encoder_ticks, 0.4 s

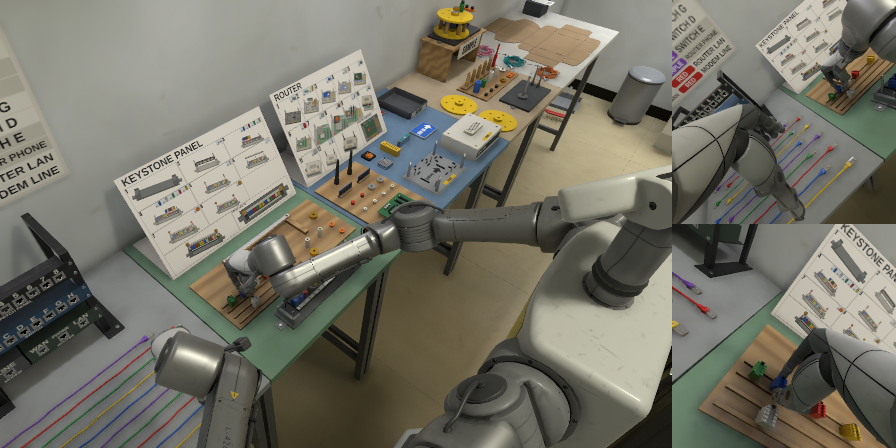R joints 65 4 -69 65 25 -75 76, 727 138 36, 0 0 -100, 100 1 0, 6, tips 16 34 134, 17 64 135, 7 48 76, -11 44 68. L joints 49 97 -62 130 59 -44 51, 562 397 191, -1 0 -100, -98 20 0, 104, tips 9 10 133, 25 -112 135, 6 -113 135, -11 -113 131. Torso joints 766. Base. Camera 122 562 995, 43 -57 -71, -77 -64 5
2788,2090,1267,2784,2335,1200,2917,6,16,34,134,17,64,135,7,48,76,-11,44,68,2606,3149,1342,3524,2721,1544,2628,104,9,10,133,25,-112,135,6,-113,135,-11,-113,131,766,0,0,2048

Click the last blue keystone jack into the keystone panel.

2793,2095,1275,2800,2339,1185,2915,0,20,65,120,23,33,119,7,48,71,-11,45,63,2606,3150,1342,3524,2721,1544,2628,104,9,10,133,25,-112,135,6,-113,135,-11,-113,131,766,0,0,2048
